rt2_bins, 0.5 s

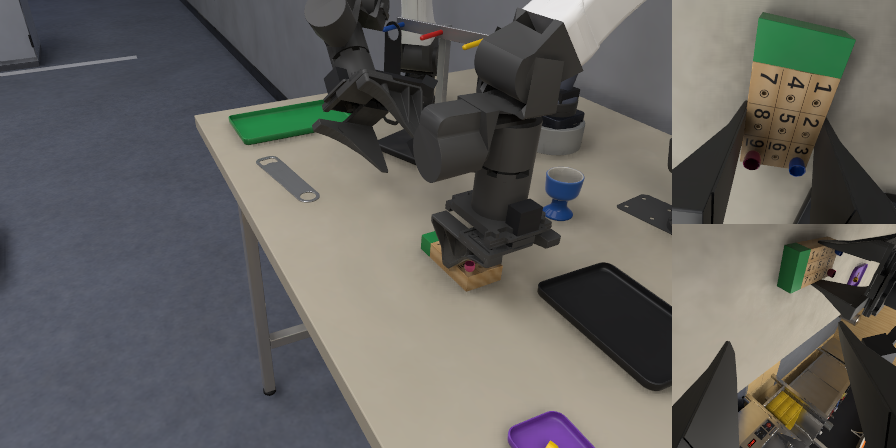R 355 31 90, 20 77 -61, -31 64 70, 75. L 375 194 23, 0 -1 -100, -99 10 0, 49. Camera 792 603 428, -42 -73 -54, -86 51 -3

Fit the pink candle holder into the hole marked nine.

0 128 128 128 128 128 128 1 136 156 149 128 128 127 104
